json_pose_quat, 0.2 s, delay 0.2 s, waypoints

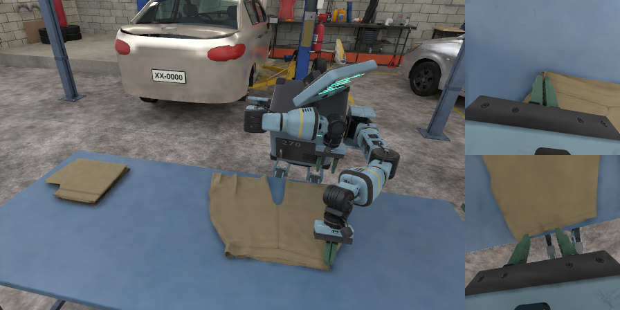R 357 118 936, -1 0 -100, 6 -100 0, 50. L 754 155 843, 38 4 -92, 10 -99 0, 3. Base. Camera 1427 26 1588, -82 -25 -51, -30 95 2
{"right": {"position": [0.357, 0.118, 0.936], "rotation": [0.002, -1.000, -0.030, 0.003], "gripper": 0.050}, "left": {"position": [0.754, 0.155, 0.843], "rotation": [0.010, -0.980, -0.050, -0.194], "gripper": 0.003}, "base": [0.000, 0.000, 0.000]}

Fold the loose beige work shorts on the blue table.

{"right": {"position": [0.358, 0.119, 0.936]}, "left": {"position": [0.754, 0.156, 0.843], "rotation": [0.013, -0.979, -0.063, -0.194], "gripper": 0.000}, "base": [-0.003, 0.014, -0.018]}
